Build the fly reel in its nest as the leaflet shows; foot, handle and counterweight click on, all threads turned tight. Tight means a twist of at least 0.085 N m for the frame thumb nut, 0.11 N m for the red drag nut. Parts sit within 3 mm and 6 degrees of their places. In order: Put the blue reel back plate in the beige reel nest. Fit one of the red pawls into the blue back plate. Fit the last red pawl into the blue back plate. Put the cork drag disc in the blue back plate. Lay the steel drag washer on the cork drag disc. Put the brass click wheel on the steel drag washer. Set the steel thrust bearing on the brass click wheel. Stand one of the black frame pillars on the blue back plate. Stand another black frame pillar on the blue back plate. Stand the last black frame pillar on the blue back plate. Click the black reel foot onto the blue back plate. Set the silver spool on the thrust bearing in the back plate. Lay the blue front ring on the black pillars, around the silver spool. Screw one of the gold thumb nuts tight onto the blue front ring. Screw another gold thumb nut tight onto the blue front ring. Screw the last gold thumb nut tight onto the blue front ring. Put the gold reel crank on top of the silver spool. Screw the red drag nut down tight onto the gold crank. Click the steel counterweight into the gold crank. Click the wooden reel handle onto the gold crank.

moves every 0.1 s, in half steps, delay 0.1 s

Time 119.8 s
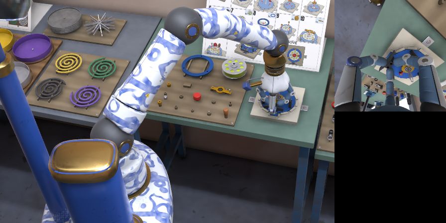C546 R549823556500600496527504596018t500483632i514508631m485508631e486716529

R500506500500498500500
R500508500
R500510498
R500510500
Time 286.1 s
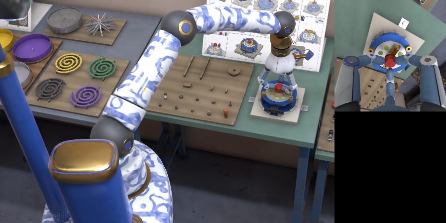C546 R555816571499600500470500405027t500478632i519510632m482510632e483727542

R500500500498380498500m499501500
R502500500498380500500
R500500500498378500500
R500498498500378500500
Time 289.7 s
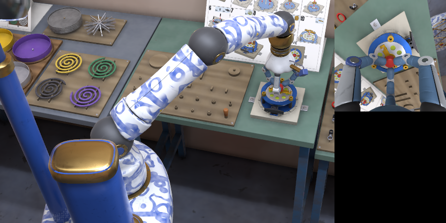C546 R555816571500600500400500491019t500482632i515508632m485509632e501723517

R500500500502620500500
R500500500502622500500t500505497
R500500500502620502500
R500500498500622502500
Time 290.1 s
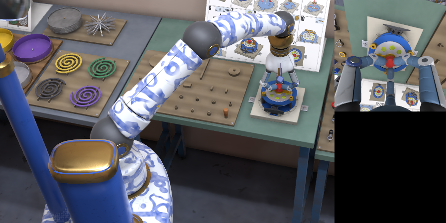C546 R555816571500600500428500570019t500482632i515508632m485509633e497722521

R500500498500622502500
R500500500500622500500
R500500500502622500500
R500500500502620500500i492498495m507494495
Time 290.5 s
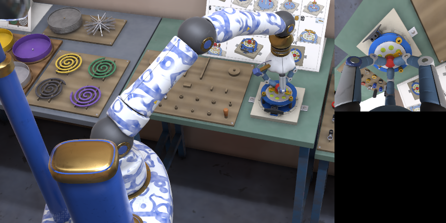C546 R555816571500600500508500600019t500482632i515508632m485509633e494721526

R500500500502620500500
R500500500500620502500
R500500500500620502500
R500500500500622500500
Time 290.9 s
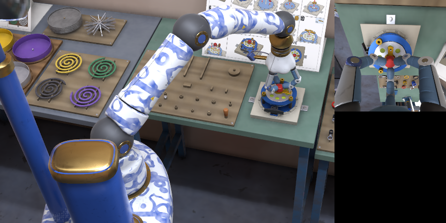C546 R555816571499600500581501558019t500482632i515508632m485509633e491722530

R500500500502620500500
R500500500502622500500
R500500500502620500500
R500500500500622500500
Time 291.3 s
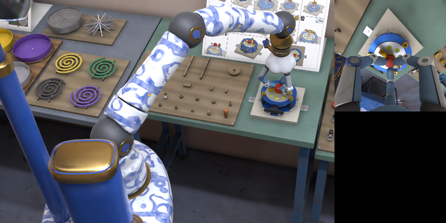C546 R555816571500600500597500475019t500482632i515509632m485509633e488723534

R500500500500620500500
R500500500500622500500
R498500500502620500500
R498500500502620500500
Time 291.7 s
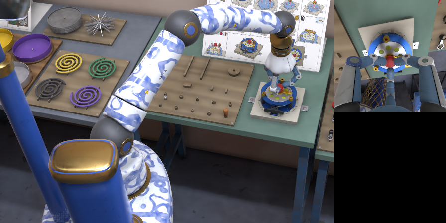C546 R555816570500600500543500410019t500482632i515509632m485509633e485725539

R500500500500622500500
R500500502500622502500
R500500500500616500500t500504497i495498497m505495496
R500500500500596500500t500501499i498499499m502498499
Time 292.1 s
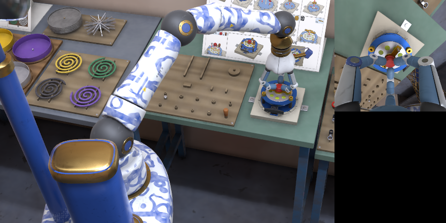C546 R555816570499600500459500409019t500482632i515509632m485509633e483727543

R500500500500568500500t500499500i501500500m500501500
R500500500500516500500t500498500i501501500m499501500
R500500500500464500500t500497500i502502500m498501500
R500500500500418500500t500497500i503502500m497501500
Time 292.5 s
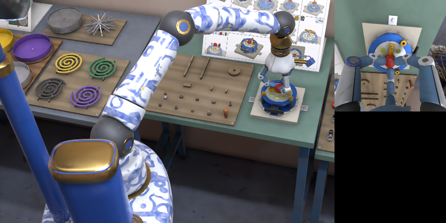C546 R555816571500600500432500426020t500481632i515509632m485510633e482729545

R500500500500392500500t500496500i504503500m495502500
R500500500500380498500i504502500
R500498500500380498500
R500498500498380498500
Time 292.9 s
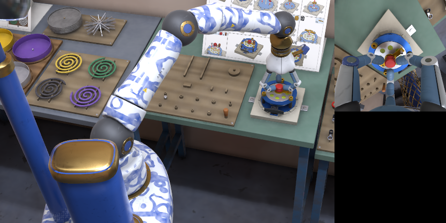C546 R555816571500600500502500400029t500477632i519511632m481511633e484726541

R500500500498380500500
R500500500500380500500
R500500498500378500500
R500498498500378500500
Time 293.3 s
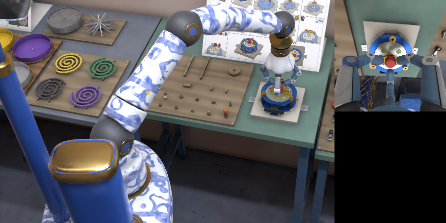C546 R555816571500600500578500437031t500476632i520512632m480512633e486724537

R500498500498380500500
R500500500498380498500
R500500500500378500500
R500500500500380500500
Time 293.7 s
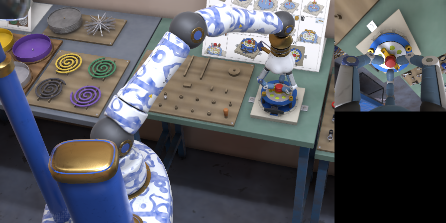C546 R555816571500600500598500520031t500476632i520512632m480512633e489722533

R500500500498380500500
R500500500498380500500
R500498500498380500500
R500500500500380500500
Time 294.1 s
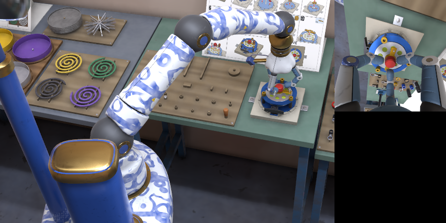C546 R555816571500600500548500587031t500476632i520512632m480512633e492722528

R500500500500378500500
R500500500498378500500
R500498500498380498500
R498500500500380500500
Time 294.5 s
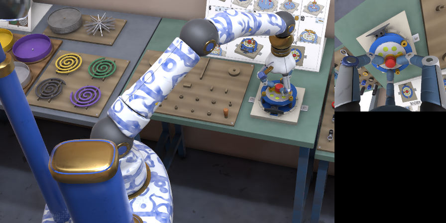C546 R555816571500600500464500593031t500476632i520512632m480512633e496722524

R500500500500380500500
R500500500498380500500
R500500500498380498500
R498500500498380500500
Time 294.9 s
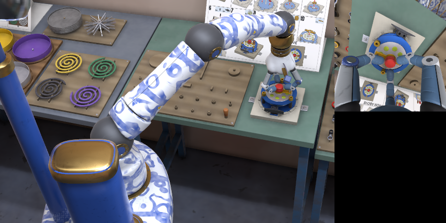C546 R555816571500600500405500532031t500476632i520512632m480512633e499722520

R500500500498384500500t500504500i498499500m503498499
R500500500500402500500t500506500i496498500m505497499
R500498500500430500500m504497500
R500498500500462500500t500504500i496498500m504498500
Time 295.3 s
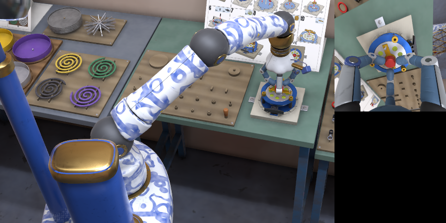C546 R555816571500600500407500464027t500479632i519511632m482511632e502724516

Rt500503500i496498500m504498500
Rt500498500i496498500m504498500
R500500498500500500500i496498500m502499500
Rt500501499i498499499m502499499
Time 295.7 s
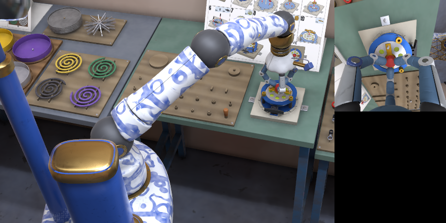C546 R555816571500600500414500449019t500482633i515509633m485508633e502724515

Rt500504498i496498497m505498497
R500502500t500507497i494496495m508496495
R500502500500504500500i493496495
R500502500500524500500m508496495
R500502500500550500500
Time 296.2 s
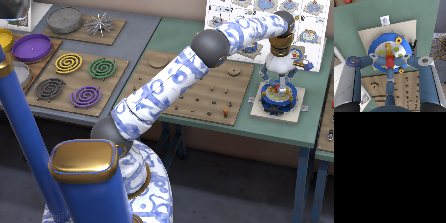C546 R555816571500600500414500449019t500482632i515509633m485508633e502724515

R500502500502582500500
R500502500502608500500
R500502498500620500500
R500502498500622502500
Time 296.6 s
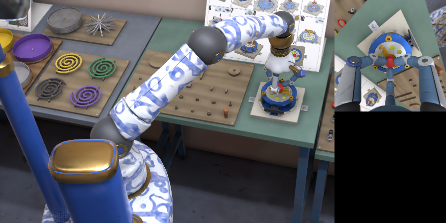C546 R555816571500600501401500490019t500482632i515509633m485509633e500723518

R500502498502624502500
R500502500502622500500
R500502500500620500500
R500502500500622502500
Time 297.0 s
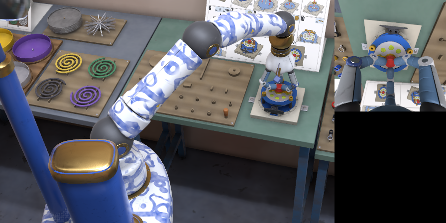C546 R555816571500600500436500577019t500482632i515509633m485509633e497722522

R500502500502622502500
R498502498502622500500
R498500500500620500500
R500502500500622502500
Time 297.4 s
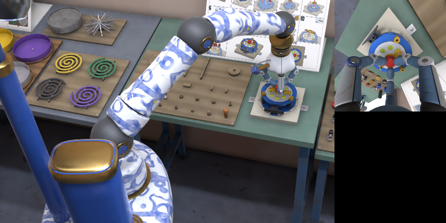C546 R555816571500600500518500598019t500483632i515509633m485509633e494721526

R500502500502620500500
R500500500502620500500
R500500500502622500500i492497495m507494494
R500500500500620500500
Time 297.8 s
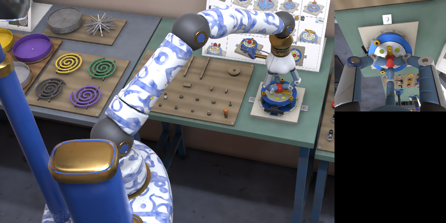C546 R555816571500600500587500549019t500483632i515509633m486509633e491722531

R500500500500620500500
R500500500502622500500
R500500500502620500500
R500500500500620500500
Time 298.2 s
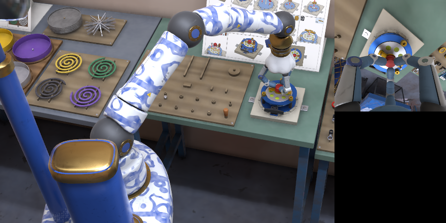C546 R555816570500600500594500465019t500482632i515509633m485509633e487723535

R500500500500622500500
R500500500500620500500
R500500500502622500500
R500500500502622500500
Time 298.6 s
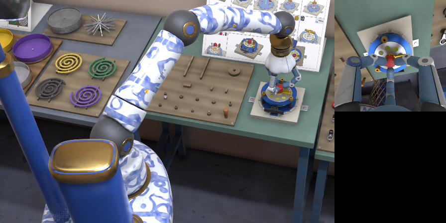C546 R555816570500600500533500406019t500482632i515509633m485509633e485725540

R500500500500620500500
R500500500500616502500t500504497i494498496m505495496
R500500500500596502500t500501499i498499499m502498499
R500500500500566500500t500499500i501500500m499500500
